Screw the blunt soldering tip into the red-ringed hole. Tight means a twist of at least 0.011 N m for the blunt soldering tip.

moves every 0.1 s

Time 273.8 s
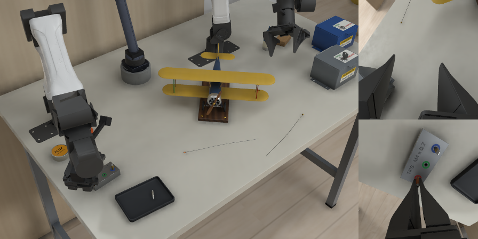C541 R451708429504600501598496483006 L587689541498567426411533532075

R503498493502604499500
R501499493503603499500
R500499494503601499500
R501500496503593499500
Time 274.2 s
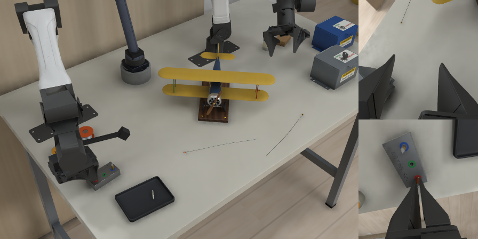C541 R451708429504600500546499411006 L587689541498567426411533532075

R502500499503581499500
R501501501502561500500
R500501503501540500500
hold
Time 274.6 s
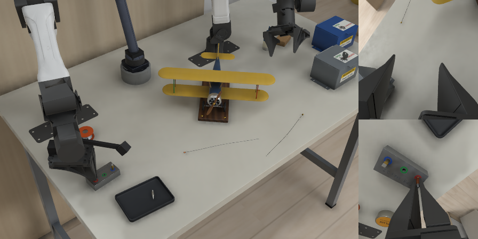C541 R451708429504600501498501400006 L587689541498567426411533532075

hold
R500500502500499500511
R500499501499486499500
R500498502500468498500
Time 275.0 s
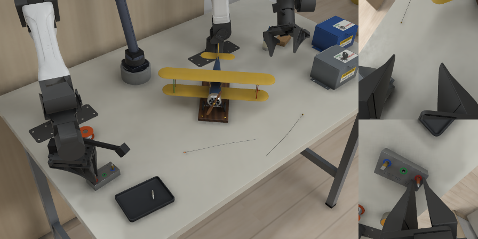C541 R451708430504600500490501400017 L587689541498567426411533532075

R499497503500449497500
R500497503499431497500
R501497502498417497500
R500498503497407496500
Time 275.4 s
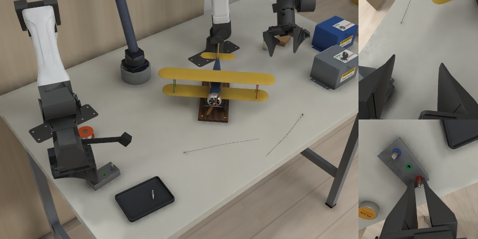C541 R451708430504600501530500405017 L587689541498567426411533532075

R499499504497402497500
R497500503497399497500
R498501502497398497500
R498501501497398497500
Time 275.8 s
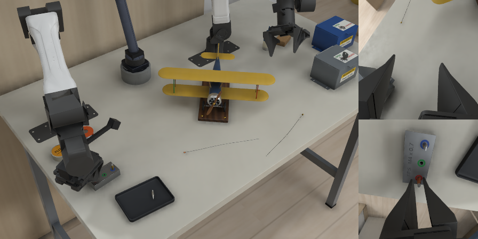C541 R451708430504600501588497453017 L587689541498567426411533532075

R498501499497398497500
R499501498497398497500
R500501497497398497500
R501500496496398497500
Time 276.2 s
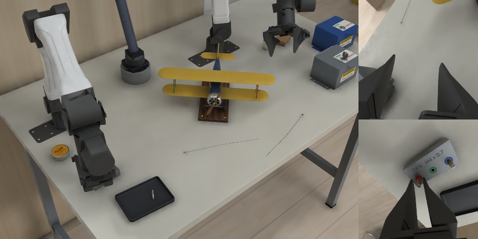C541 R451708430505600502591495541017 L587689541498567426411533532075

R502500496494398497500
R503500495494398496500
R504500496494398496500
R504500498494398496500
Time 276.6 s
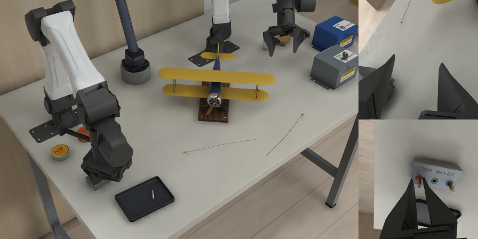C541 R451709430505600502533496594017 L587689541498567426411533532075

R506499497494398496500
R508499496494398496500
R509499497494400496500
R506500498494408496500
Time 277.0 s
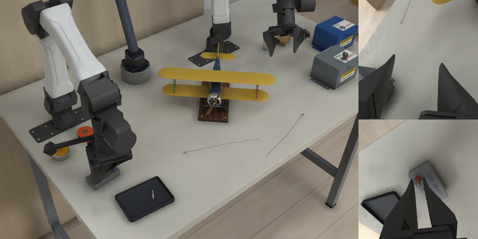C541 R451709430504600503455499589017 L587689541498567426411533532075

R504499499495420496500
R502499499496440496500
R501499499497460497500
R501500499
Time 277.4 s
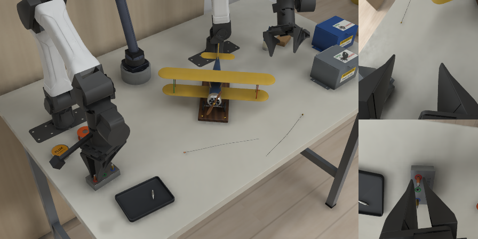C541 R451709431505600503416502554017 L587689541498567426411533532075

hold
R500500500499494498500
hold
hold
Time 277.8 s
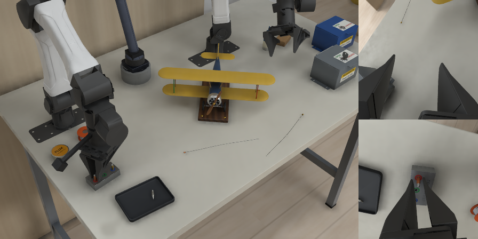C541 R451709431504600503412502548017 L587689541498567426411533532075

R499497499499499499497
R498495499498499501496
R497495500498502501500
R497495501499509501497
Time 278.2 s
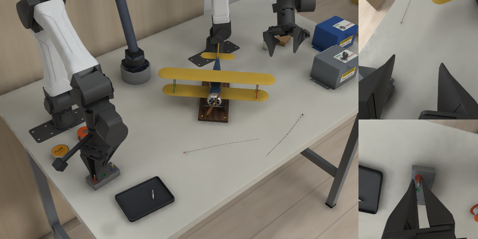C541 R451709431504600503412502548010 L587689541498567426411533532075

R498497502500526502500
R499499503502546502497
R501500504503566503500
R504501504504581503500
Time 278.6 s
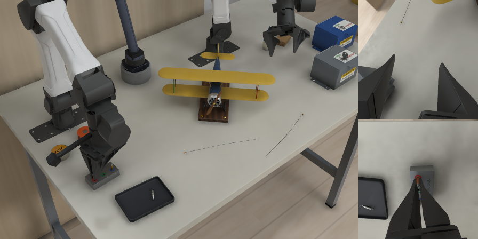C541 R451709431504600503430500571006 L587689541498567426411533532075

R504501503504592503500
R503501502504599503500
R504500502504603503496
R505500501504604502500
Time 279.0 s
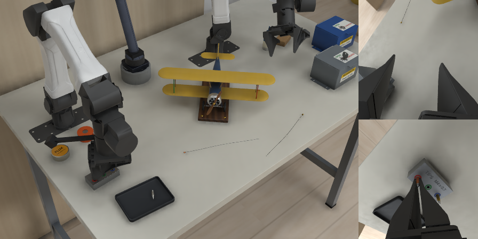C541 R451709431503600503498497600005 L587689541498567426411533532075

R507500500504604502500
R508500499504604502509
R509500498504603502500
R509500497503603501500
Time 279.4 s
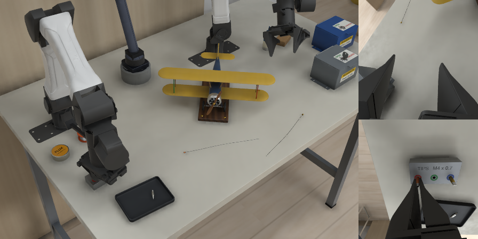C541 R451709430503600502572496569006 L587689541498567426411533532075

R509499496503603500500
R508498495502604499500
R508498494502604499500
R507498493502604499500
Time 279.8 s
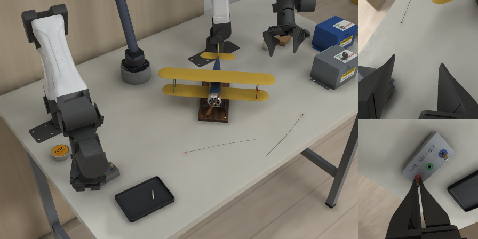C541 R450708429503600501600497494006 L587689541498567426411533532075

R506498493501604499500
R504499492501605499500
R503499492502604499500
R502500493502602499500
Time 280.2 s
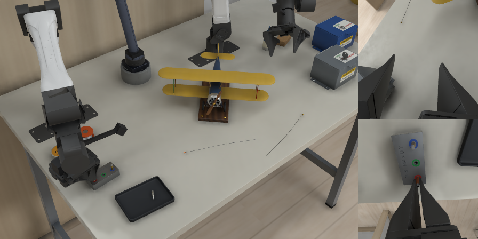C541 R450708429503600501571499429006 L587689541498567426411533532075

R503500496502593499500
R504500498502581499500
R503501500501561499500
R503501502500540499500
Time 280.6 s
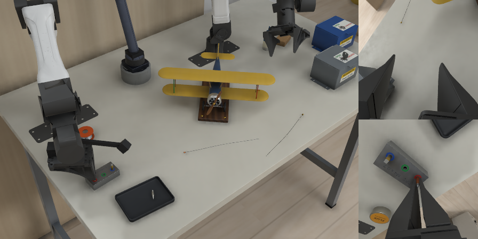C541 R450708430502600501508501400006 L587689541498567426411533532075

hold
hold
R502500501499498499512
R501499500499485499500
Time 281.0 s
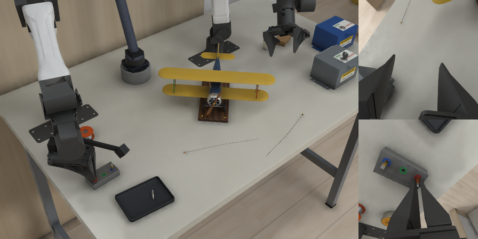C541 R450708430502600501489501401017 L587689541498567426411533532075

R501498499498467497500
R501497499497449495500
R502497500498431495500
R502497501498417495500
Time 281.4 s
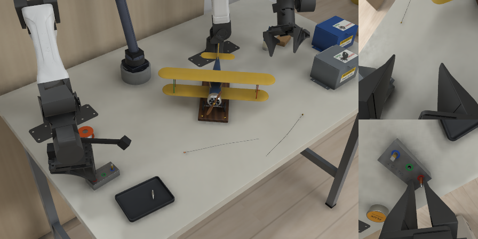C541 R450708430503600502523501403018 L587689541498567426411533532075

R501498502497408496500
R499499503497402496500
R497500503497400497500
R498500502497398497500
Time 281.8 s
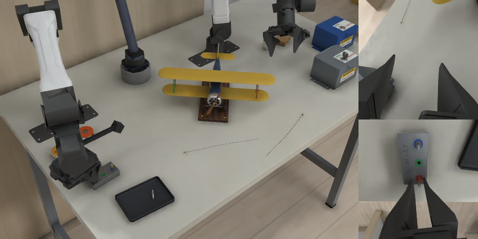C541 R450708430504600501583497444018 L587689541498567426411533532075

R498500500497398497500
R499501499497398497500
R499501498497398497500
R500502497497398497500
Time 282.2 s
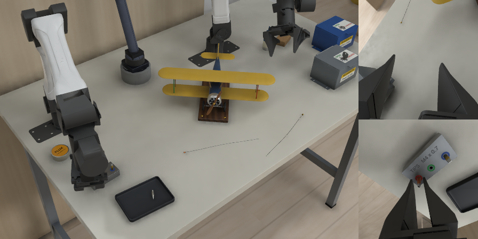C541 R450708430505600501597495522018 L587689541498567426411533532075

R501501496496398497500
R502500495494399497500
R503499495494399496500
R504499496494399496500
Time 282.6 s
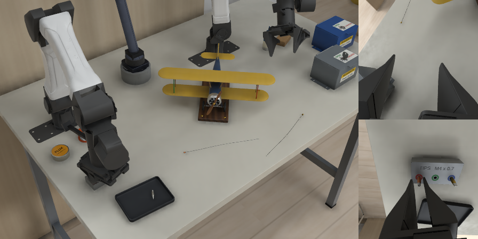C541 R451709430505600502551496586018 L587689541498567426411533532075

R504499498494398496500
R506499497494398496500
R508499497494398496500
R508500497494401496500
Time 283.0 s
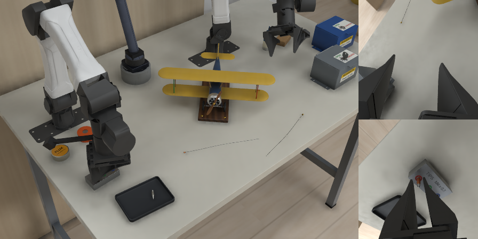C541 R451709431505600503473499596018 L587689541498567426411533532075

R506500498495409496500
R504499498495420496500
R502499499496440497500
R500499500497460497500
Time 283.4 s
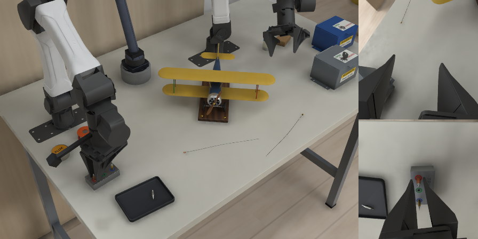C541 R451709431505600503421502561018 L587689541498567426411533532075

hold
hold
hold
hold
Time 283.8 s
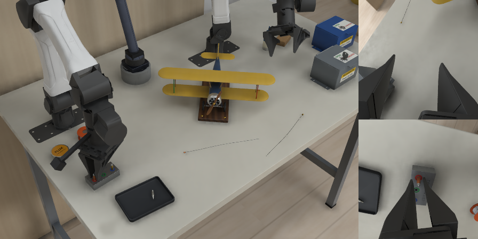C541 R450709431505600503413503549018 L587689541498567426411533532075

R499499500499497500497
R497498501498498501496
R496498502499502501500
R496499502499510501497
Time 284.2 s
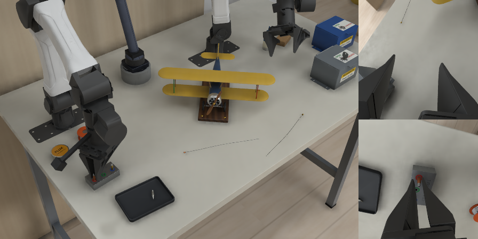C541 R451709431504600503412503548011 L587689541498567426411533532075

R499499501500528501500
R502500500501548500497
R506501500502567500500
R508501501504582500497
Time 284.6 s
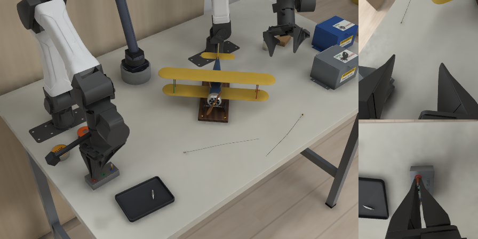C541 R450709431505600502425502567006 L587689541498567426411533532075

R508501500504592501500
R507501499504599501500
R508501498504602500509
R509500498504603499500
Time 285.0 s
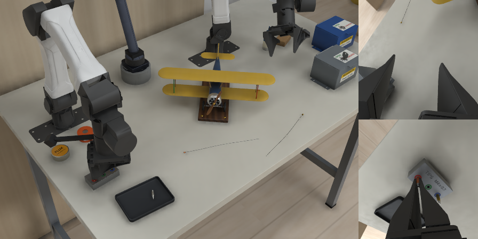C541 R450709431503600502489498599005 L587689541498567426411533532075

R511500497503604499500
R511500496503603499500
R512500494504603499500
R512500493504603499500
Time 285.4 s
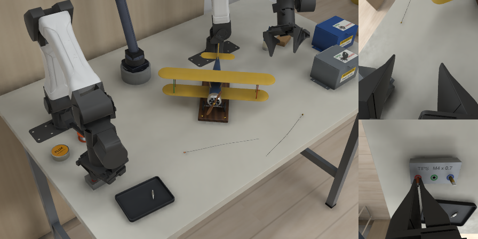C541 R450708430504600501573496568006 L587689541498567426411533532075

R512499492503603497500
R511498491502603497500
R510497490502603496500
R509498490502603497500
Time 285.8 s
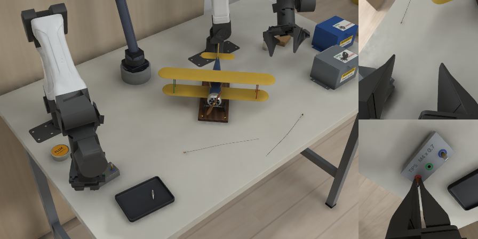C541 R450708429504600501600496493006 L587689541498567426411533532075

R507498490501604497500
R506498489502604497500
R504499490502604497500
R503499490502602497500
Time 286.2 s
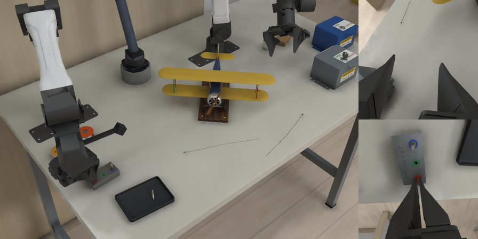C541 R450708429504600500563498422006 L587689541498567426411533532075

R504499493502593497500
R505500496502581498500
R504501499501560498500
R502501501501540499500
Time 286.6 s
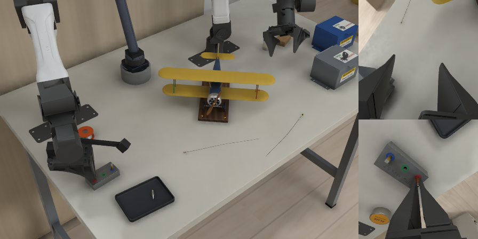C541 R450708430504600500502500400006 L587689541498567426411533532075

R502501501500524500500
R502501501
hold
hold
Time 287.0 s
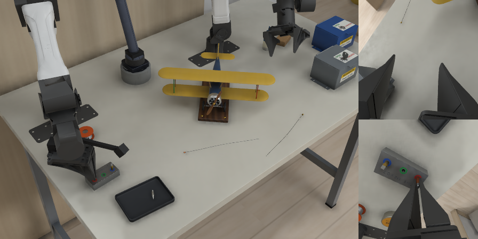C541 R450708430503600501488501401006 L587689541498567426411533532075

R501500501499496499512
R501499501499488499500
R500499502499471498500
R500498503499452497500
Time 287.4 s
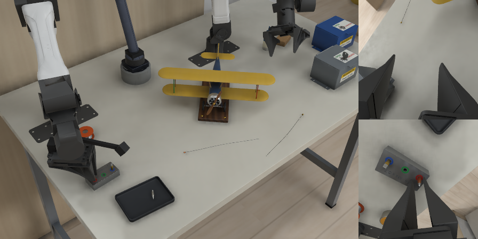C541 R450708430503600501492501400018 L587689541498567426411533532075

R501499503499433497500
R501498501498418496500
R500498501497408496500
R498499502497402496500
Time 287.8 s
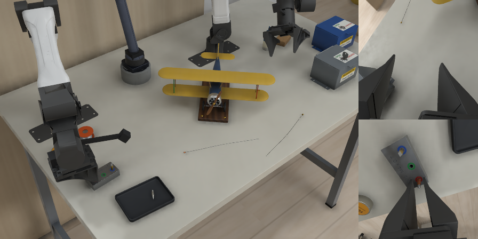C541 R451708430504600501551499414018 L587689541498567426411533532075

R497500503497399497500
R497500502497397497500
R498501502497397497500
R498501500497397497500
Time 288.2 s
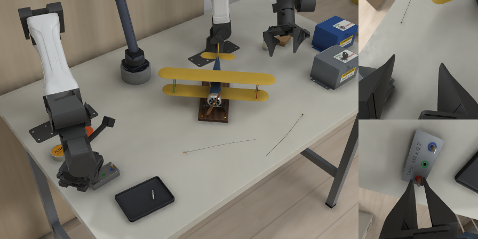C541 R450708430505600501595496468018 L587689541498567426411533532075

R498501498497397497500
R499502497497397497500
R501501496495397497500
R502500496494397497500
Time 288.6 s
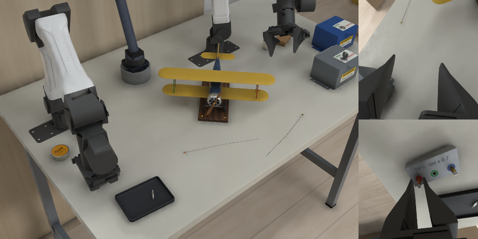C541 R450709430505600502582495557018 L587689541498567426411533532075

R503500495494397496500
R504500495494397496500
R504499497494397496500
R506499496494397496500
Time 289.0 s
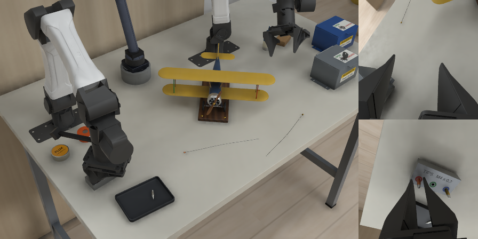C541 R451709430505600503515497599018 L587689541498567426411533532075

R508499497494397496500
R508499498494399496500
R506499498494407496500
R503499498495419496500
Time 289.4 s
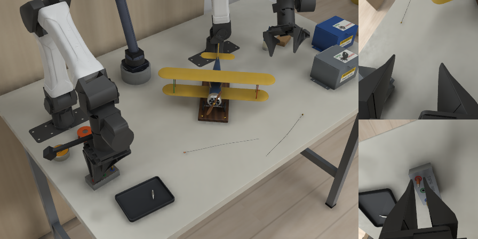C541 R451709431504600503448500585018 L587689541498567426411533532075

R502499499496439496500
R501500499497460497500
R501500499
R500500499
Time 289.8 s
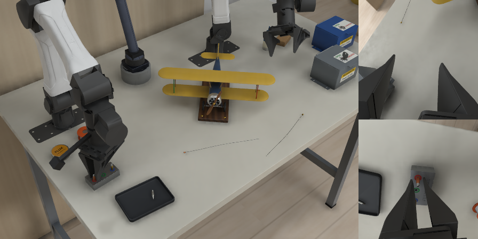C541 R450709431504600503415502552018 L587689541498567426411533532075

hold
hold
R499499500498497499497
R498498500498498501496
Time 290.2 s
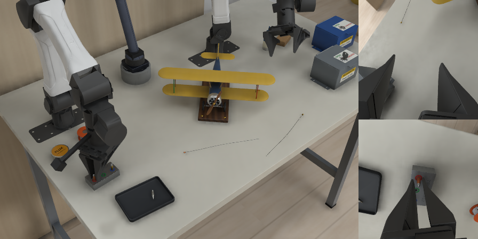C541 R450709431504600503413503549015 L587689541498567426411533532075

R496498501498502501500
R496498501499510501497
R499498501500528501500
R503499500501548500497
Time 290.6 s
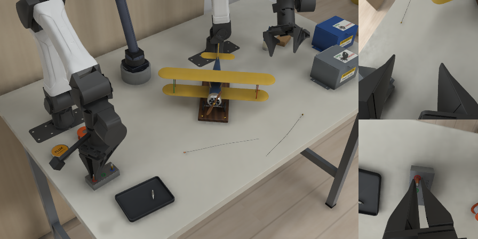C541 R450709431504600503416502554006 L587689541498567426411533532075

R506500501502567500500
R509501501504582501497
R509501501504592501500
R508501500504599501500
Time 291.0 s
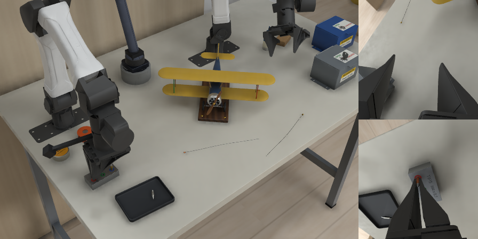C541 R450709431504600503460499592005 L587689541498567426411533532075

R509500499504602500509
R509500498504604500500
R510500498504604500500
R511500497504604499500
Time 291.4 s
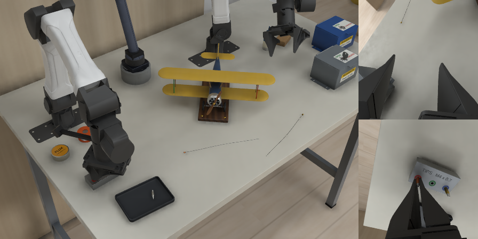C541 R450709430504600502530497595006 L587689541498567426411533532075

R511500495504604499500
R512499494504603499500
R511498493503603498500
R511497492503603497500
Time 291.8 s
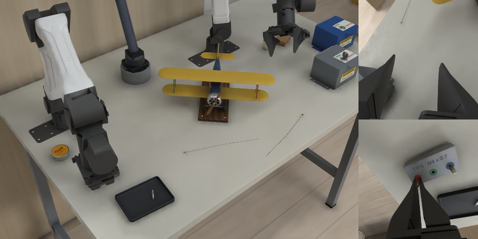C541 R450708430504600501594496533006 L587689541498567426411533532075

R510497491502603497500
R509497491502603497500
R506497492502604497500
R505498491503604497500
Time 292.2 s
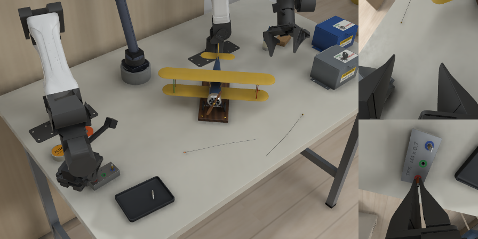C541 R450708429504600500588496453006 L587689541498567426411533532075

R504498491503603497500
R503499492503601498500
R504499495503593498500
R504499497503581498500
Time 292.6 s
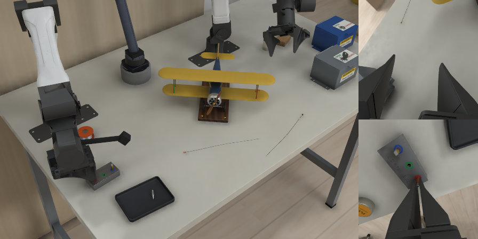C541 R450708429503600500529499404006 L587689541498567426411533532075

R503500500502561499500
R501500502501540499500
R501500502500524500500
hold
